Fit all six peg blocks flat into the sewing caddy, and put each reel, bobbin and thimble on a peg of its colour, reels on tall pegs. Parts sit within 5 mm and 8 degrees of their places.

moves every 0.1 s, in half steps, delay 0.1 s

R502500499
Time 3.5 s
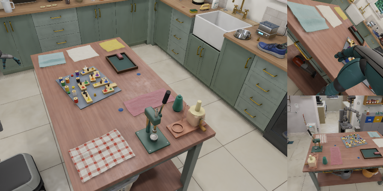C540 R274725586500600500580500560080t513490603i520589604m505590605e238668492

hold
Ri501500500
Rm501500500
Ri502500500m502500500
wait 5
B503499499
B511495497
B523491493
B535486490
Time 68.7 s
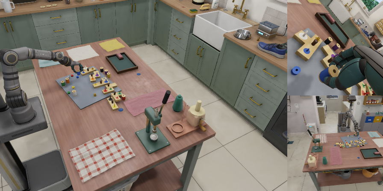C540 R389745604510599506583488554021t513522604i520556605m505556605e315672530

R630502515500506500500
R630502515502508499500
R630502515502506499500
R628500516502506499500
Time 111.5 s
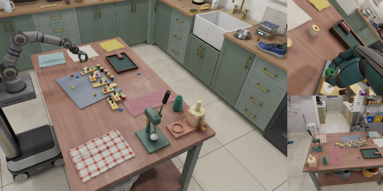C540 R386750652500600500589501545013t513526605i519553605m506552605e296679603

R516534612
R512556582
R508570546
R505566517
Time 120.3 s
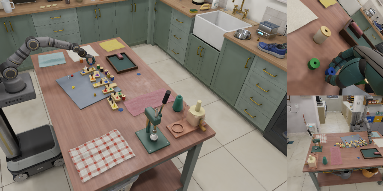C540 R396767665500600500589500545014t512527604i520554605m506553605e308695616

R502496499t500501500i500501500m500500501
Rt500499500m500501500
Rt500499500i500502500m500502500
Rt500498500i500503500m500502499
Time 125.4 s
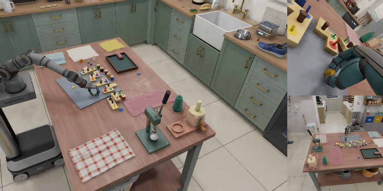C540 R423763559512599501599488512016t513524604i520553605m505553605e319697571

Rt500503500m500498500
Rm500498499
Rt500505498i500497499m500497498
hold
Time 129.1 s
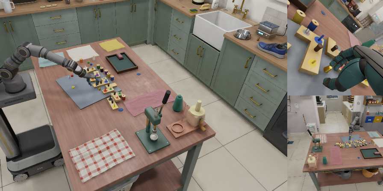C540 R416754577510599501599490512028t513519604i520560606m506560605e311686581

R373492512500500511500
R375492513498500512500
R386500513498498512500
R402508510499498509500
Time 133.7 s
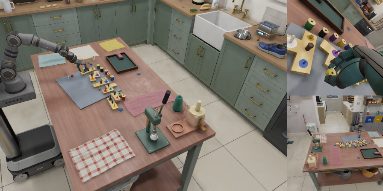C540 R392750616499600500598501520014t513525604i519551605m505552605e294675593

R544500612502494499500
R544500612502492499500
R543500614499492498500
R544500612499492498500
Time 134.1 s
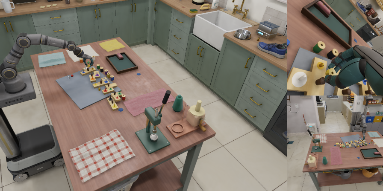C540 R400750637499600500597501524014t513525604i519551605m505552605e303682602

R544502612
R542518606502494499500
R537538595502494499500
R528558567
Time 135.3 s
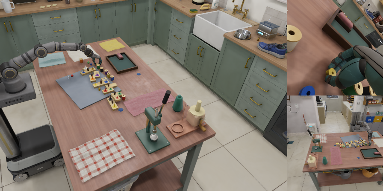C540 R410767665500600500596500529013t512526604i519551605m505552605e318711617

hold
hold
R498500496
hold
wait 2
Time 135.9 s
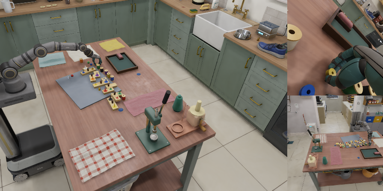C540 R410767665500600500596500529013t512526604i519551605m505552605e318710617

Rt500504499i500499500
R499498498t500501500m500499500
Rt500499500i500501500m500501500
Rt500499500m500502500
R502498499t500498500i500502500m500502500
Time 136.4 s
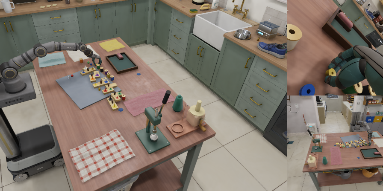C540 R410767665500600500596500529016t512524604i520552605m505553606e318710617

R502494499t500498500i500503500m500503500
R502486499t500495500i500507500m500506500
R499474498
R496452495500502500500t501496500i500505500
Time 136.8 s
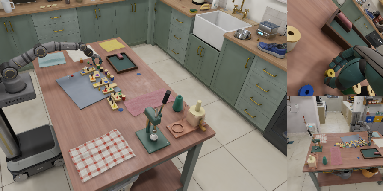C540 R410765665500600500596500529023t512521604i520557605m505558605e318710617

R491432489500504500500
R473424470500508500500
R450430447500512500500
R428454426500516500500
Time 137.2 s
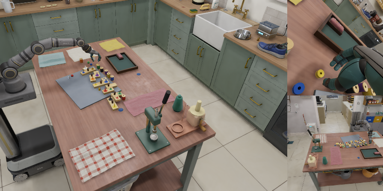C540 R407754662500600500597500526029t513518604i520560605m505560605e315703616

R417478415501516502500
R413494410501516502500
R412500409501516502500
R410500409498518501500
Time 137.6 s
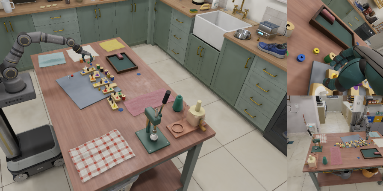C540 R392749646500600501599500516029t513518604i520560605m505560605e300683609

R412500409498518501500
R413500410499516503500
R413502410499516503500
R413502410499516503500
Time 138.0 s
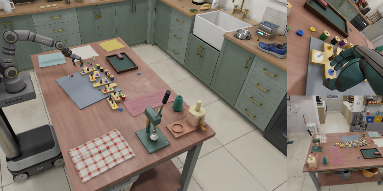C540 R376749630500600501600500506029t513518604i520560605m505560605e285673599

R416504412498516501500
R427514422498514501500
R441526436498510501500
R464532461499506503500
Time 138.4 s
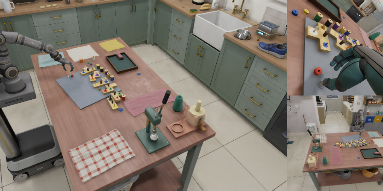C540 R361751614500600501600500496029t513518604i520560605m505560605e272668584

R483532481
R496522495
hold
hold
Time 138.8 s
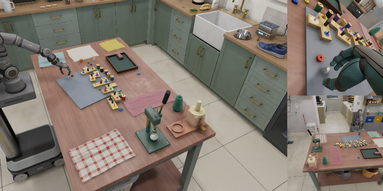C540 R358756611499600500600501495029t513518604i520560605m505560605e270668582

hold
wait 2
R504498500
hold
hold
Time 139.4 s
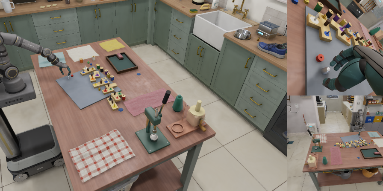C540 R358756611499600500600501495029t513518604i520560605m505560605e270668582

hold
R511502500t500502500i500498500m500498500
R519506499t500504500i500499500m500498499
R523518499499500498500t500502500m500498500
R522530500t500503500i500499500m500498500
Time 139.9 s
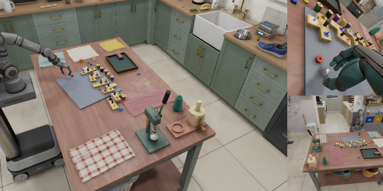C540 R359756611499600500600501495027t513520604i520559605m505559605e272668583

R515534500t500506499i500497500m500497500
R506528500t500499500i500499500m501500500
R502516499t500498500
hold
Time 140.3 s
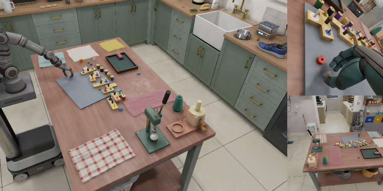C540 R362762611500600500600500495020t513524604i520557605m505557605e276669588

Rm500501500
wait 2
R502502499t500504500i500496500m500495500
R502504499
R502504499t500504500i500496500m500495500
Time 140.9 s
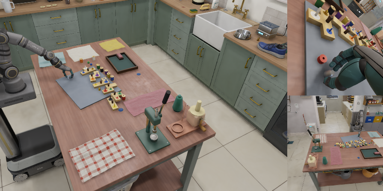C540 R362763611500600500600500495021t513522604i520556605m506556605e276669589

Rt500504500i500496500m500496500
Ri500496500m500497500
Rt500503500
Rt500503499m500498499
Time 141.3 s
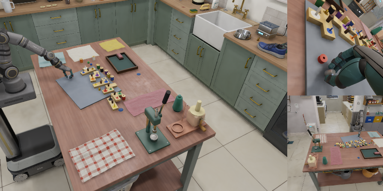C540 R362763611500600500600500495013t513526604i520551605m506552606e277669589

Rt500505498i500498499m500496498
hold
Rt500506499i500498499m499496499
Rt500505499
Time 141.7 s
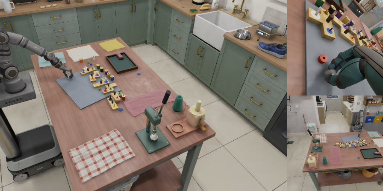C540 R362763611500600500600500495010t513527604i520550605m506551605e277669589

hold
R500490500
R501476502
R508460514
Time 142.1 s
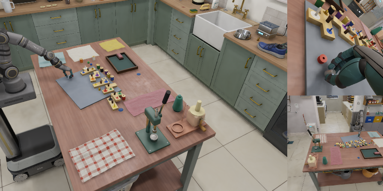C540 R362762611500600500600500495010t513527604i520550605m505550605e276669589

R517452530
R531462559
R543476582
R550490600
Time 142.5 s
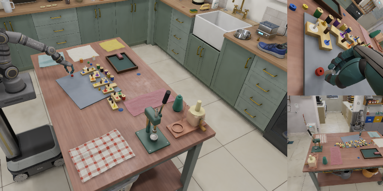C540 R366755618500600500600500495010t513527604i520550605m505550605e276669589

R553496606
R553500606e544532579
R553502606502500499500
R552506604
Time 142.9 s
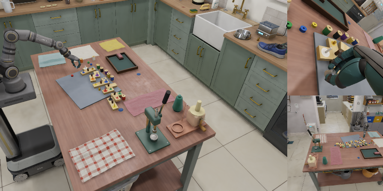C540 R375754637500600500600500495010t513527604i520550605m505550605e284673602

R549514597
R540532575
R528546551
R514548524
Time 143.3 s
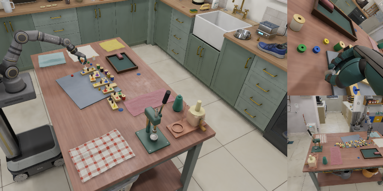C540 R383758654500600500600500495010t513527604i520550605m505550605e292682615

R506538508
R502526499
R501516497
R501510497
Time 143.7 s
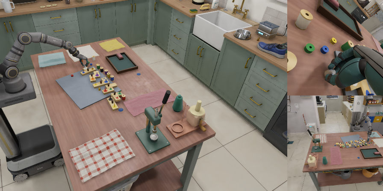C540 R384765656500600500600500495010t513527604i520550605m505550605e295686619

hold
hold
hold
hold
Rt499505499
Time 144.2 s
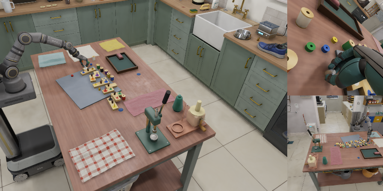C540 R384766656500600500600500495010t513527604i520550605m505550605e295687619

R499500498
hold
hold
hold
R499498498t499504499
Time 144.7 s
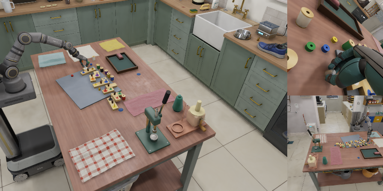C540 R384766656500600500600500495010t513527604i520550605m505550605e295687619

R499496498t500501500i500499500m500499500
Rt500499500i500501500m500501500
Rt500499500i500502500m500501500
Rt500498500i500503500m500502500
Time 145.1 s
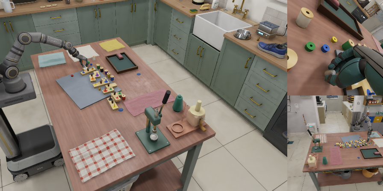C540 R384765656500600500600500495012t512526604i520550605m505551606e295686619

R502496499t500498500i500503500m500503500
R502490499t500494500i500506500m500507500
R501478497t500494500i500507501m500507500
R497458493500498500500
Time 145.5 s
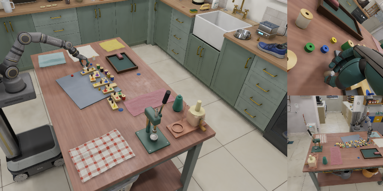C540 R384764656500600500600500495020t512522604i520555605m505556606e295686619

R492438482500496500500
R479438455500492500500
R466450423500490500500i500501500
R455470402501488502500
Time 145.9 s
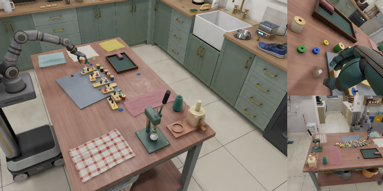C540 R382754651501600500600499498027t512519604i520559606m505560606e292681614

R452484394499486503500
R451494393499486503500
R452498394498486501500
R457506405500488500500
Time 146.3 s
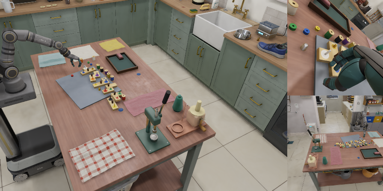C540 R373751632500600500600500507028t512519604i520560606m505560606e283672599

R463514422498490501500
R479522450
R489524474
R497518493501500502500
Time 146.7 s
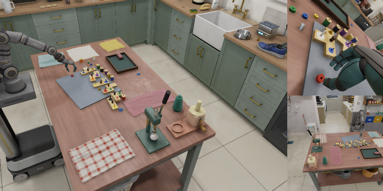C540 R367754618500600500599500512028t512519604i520560606m505560606e277669589

R499510498
hold
hold
hold
hold
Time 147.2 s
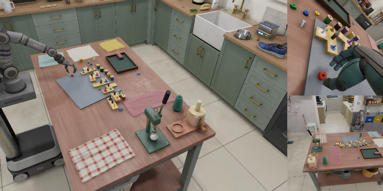C540 R366756618499600500599501512028t512519604i520560606m505560606e277669589

hold
R503500501
hold
R503500501
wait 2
R502506499
R502516499
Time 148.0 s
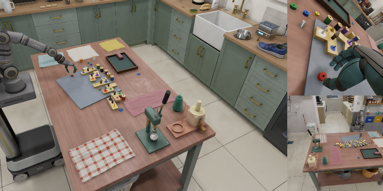C540 R367756618499600500599501512028t512519604i520560606m505560606e277669590

R502528499
R500536500
R500532500499500498500
R500526500
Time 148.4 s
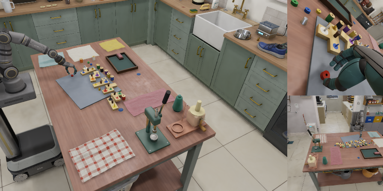C540 R367760618499600500599501512028t512519604i520560606m505560606e279670592

hold
R502506499
hold
hold
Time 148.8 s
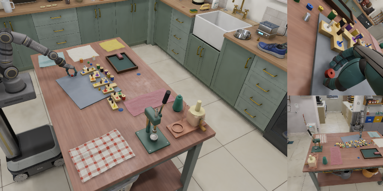C540 R367764618500600500599500512028t512519604i520560606m505560606e281670593

hold
R502502499t500505500i500494500m500494500
R502504499
Rt500505500i500494500m500494500
Rt500501500i500498500m500498500
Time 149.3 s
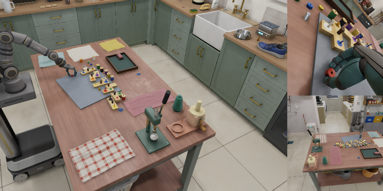C540 R367764618500600500599500512019t512523604i520555606m505555606e281671594

Rt501505499i500497499m500497499
Rt501507498i499496499m500496498
hold
hold
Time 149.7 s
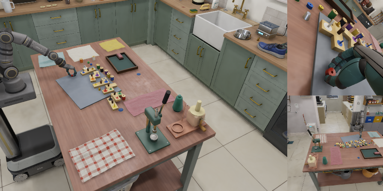C540 R367764618500600500599500512014t513526604i520552605m505553605e281671594

R500488500t500504499i500497499
R503474501
R505450507500498500500
R513436516500496500500
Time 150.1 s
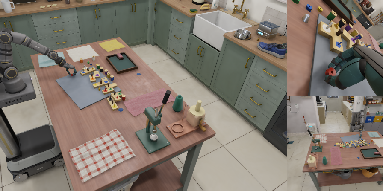C540 R367761618500600500599500512013t513526604i520552605m505552605e280670593

R528436542501492502500
R548448569501488502500
R561470590500484500500
R567488600500484500500
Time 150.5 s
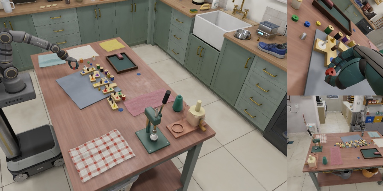C540 R373751627500600500598500518013t513526604i520552605m505552605e280670593

R568498602500484500500
R568502602502484499500
R568502602502482499500
R569500599502482499500
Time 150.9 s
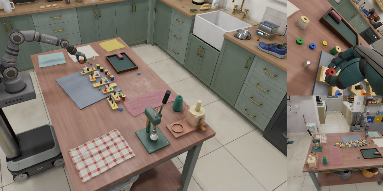C540 R385750646499600499596501528013t513526604i520552605m505552605e292677603

R570500601502482499500
R569504599501484497500
R566520596501484497500
R559540586502484499500
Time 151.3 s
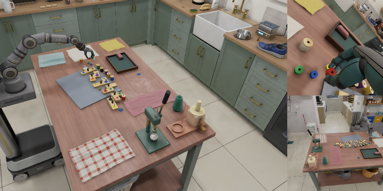C540 R397750665499600500592501539013t513526604i520552605m505552605e305690612

R542560560502488499500
R526570532502492499500
R512562512
R503546503
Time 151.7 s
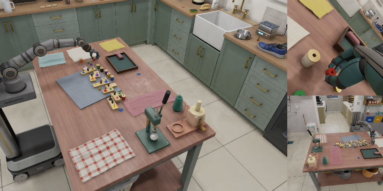C540 R404761675499600500589501545013t513526604i520552605m505552605e316709619

R500530500
R500518500
R502510499
hold
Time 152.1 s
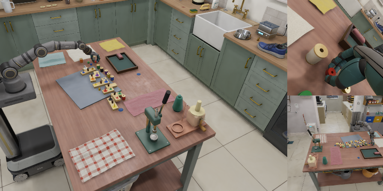C540 R404767676499600500589500546013t513526604i520552605m505552605e317711619

hold
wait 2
R499498498
hold
hold
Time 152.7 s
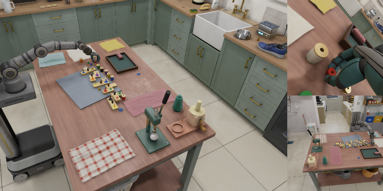C540 R404767676499600500589500545013t513526604i520552605m505552605e317711619

R499498498
hold
hold
hold
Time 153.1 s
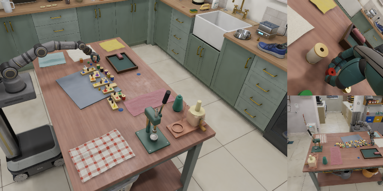C540 R404767676499600500589500545013t513526604i520552605m505552605e317711619

R499498498t500503500i500499500m500499500
R499496498t500499500i500499500m500499500
Ri500501500m500501500
Rt500498500i500502500m500502500
Rt500498500i500503500m500503500
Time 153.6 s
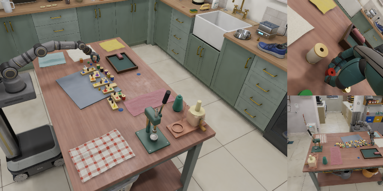C540 R404766676499600500589500545015t512524604i520552605m505553605e317710619

R502496499t500497500i500503500m500503500
R500488500t500491500i500509500m500509500
R498476496t500491500i500511500m500510500
R485458485t500492500
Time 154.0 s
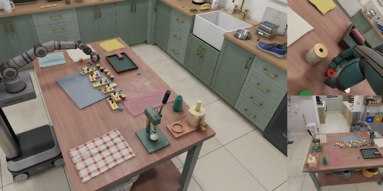C540 R404766676499600500589500545023t512521604i520556605m505557605e317710619

R468442470
R443434452m500502500
R427434439500498500500
R419436430
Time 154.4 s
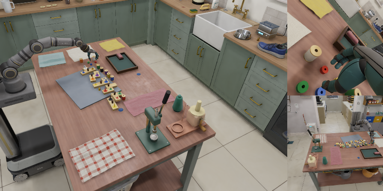C540 R399757671500600500589500545039t512513604i520565605m505565605e311698616

R416436427498498501500
R416438427498498501500
R416438427
R417438426
